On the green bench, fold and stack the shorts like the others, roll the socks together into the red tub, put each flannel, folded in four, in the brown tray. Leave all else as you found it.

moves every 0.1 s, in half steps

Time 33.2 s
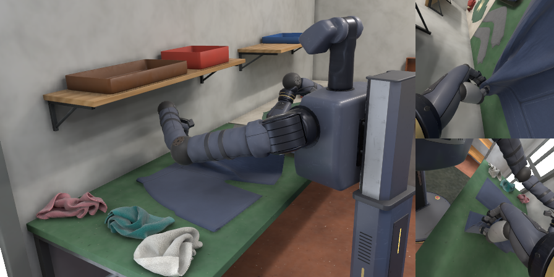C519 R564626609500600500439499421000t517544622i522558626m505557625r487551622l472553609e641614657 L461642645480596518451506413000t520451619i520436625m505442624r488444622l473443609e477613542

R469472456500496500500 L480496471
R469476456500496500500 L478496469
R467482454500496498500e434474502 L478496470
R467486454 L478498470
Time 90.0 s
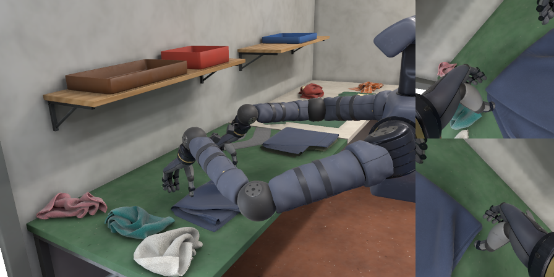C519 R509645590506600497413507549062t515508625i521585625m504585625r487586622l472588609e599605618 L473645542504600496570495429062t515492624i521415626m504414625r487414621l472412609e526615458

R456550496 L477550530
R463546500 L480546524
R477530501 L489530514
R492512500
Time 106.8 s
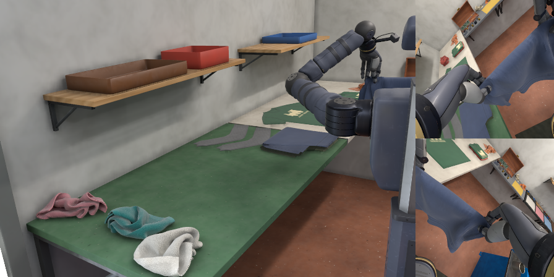C519 R710582619498600495538506592000t522545622i521561627m506555625r488550622l472551609e763561553 L663583644497600495438494422000t524453620i521438627m505444625r488450622l472448609e583581622

Lm500513493 B500500473
R498502500 B500500479
R498502500 L496502499 B500500487
R496502501 B500500494
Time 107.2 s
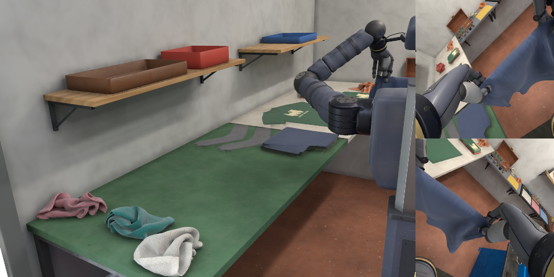C519 R717582615497600495544506590000t522545622i521561627m506555625r488550622l472551609e766561546 L672583642497600496433495426000t524453620i521438627m503445625r488450622l472448609e590581626

B504500499
R498500500 B513500500
B525500500
R505504505500500500500 B535500500
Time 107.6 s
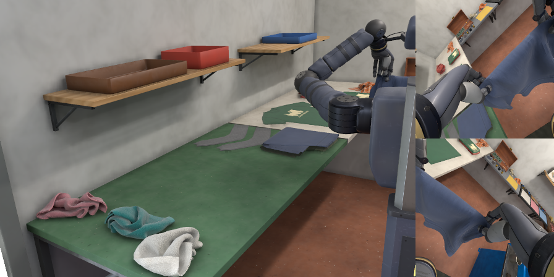C519 R719582619498600495544505589000t522545622i521561627m506555625r488550622l472551609e768561550 L673582646497600496433495426000t524453620i521438627m503445625r488450622l472448609e593581631

L504506509 B545500500
R503504505 B553500500
B559500500
B564500500
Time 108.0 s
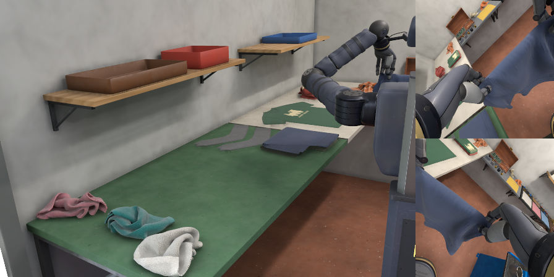C519 R731585642497600494544507589000t522545622i521561627m506555625r488550622l472551609e777560569 L685585670496600495433493426000t524453620i521438627m503445625r488450622l472448609e602580651

B567500500
B568500500
B566500500
B563500499
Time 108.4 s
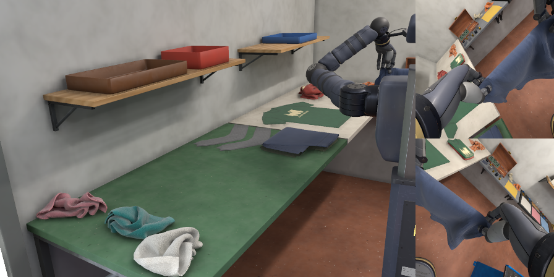C519 R741582664498600496544505590000t522545622i521561627m506555625r488550622l472551609e790559594 L695582692497600497433495426000t524453620i521438627m503445625r488450622l472448609e613579676

B559500499
B553500500
B544500500
B534500500
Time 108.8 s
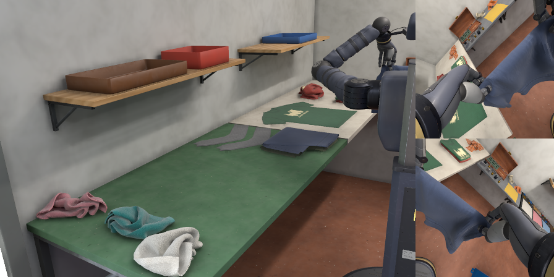C519 R752583687498600494544506589000t522545622i521561627m506555625r488550622l472551609e799559615 L706584715496600495433494426000t524453620i521438627m503445625r488450622l472448609e623579697

B524500500
B513500500
B505500502
B500500507
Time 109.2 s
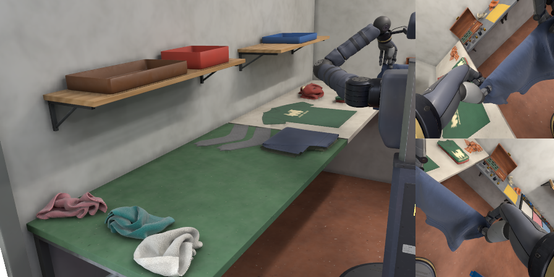C519 R754583693498600495544506589000t522545622i521561627m506555625r488550622l472551609e802559621 L709583721496600495433494426000t524453620i521438627m503445625r488450622l472448609e626579703

B499500515
B500500523
L496502499 B500500531
R496502501 B500500538
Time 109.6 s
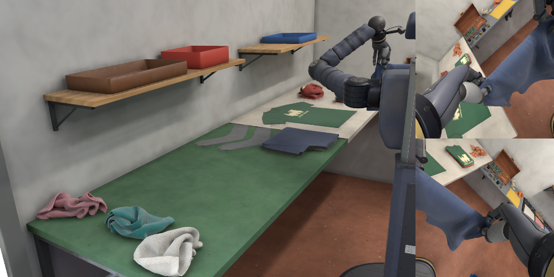C519 R747582696498600495539505592000t522545622i521561627m506555625r488550622l472551609e800559628 L700583721497600496438494422000t524453620i521438627m503445625r488450622l472448609e618579699

B500500545
L495496493t498468480 B500500551
B500500557
L497500495 B500500563
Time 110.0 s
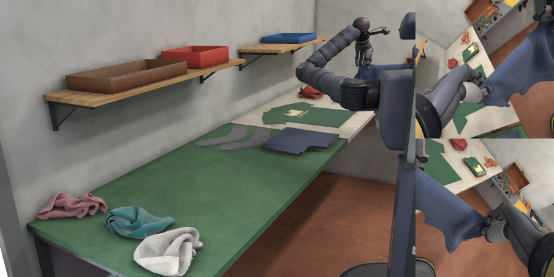C519 R732582703499600495527506596000t523545622i521561627m506555625r488550622l472551609e792559645 L682583722497600495448494415000t524453621i521437627m503445625r488450622l472448609e602579688

R497500497500498500500 Li498532486 B500500569
B500500574
L498500498500498500500 B498500581
Lm502513493r500501500l500501500 B498500584
